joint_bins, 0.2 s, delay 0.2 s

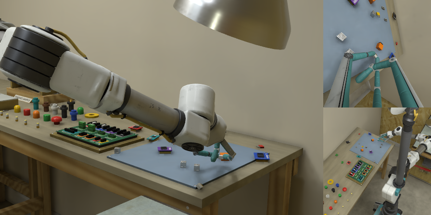R joints 90 109 -112 92 -29 32 155, 494 -611 40, 74 26 -62, 60 -67 43, 34, tips 0 -13 199, -38 -22 123, -11 7 201. Torso joints 280. Base. Camera -448 -1244 418, 72 66 -22, 67 -74 2

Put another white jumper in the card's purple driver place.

132 125 136 136 95 140 102 27 128 128 128 128 128 128 128 128 128 128 128 128 128
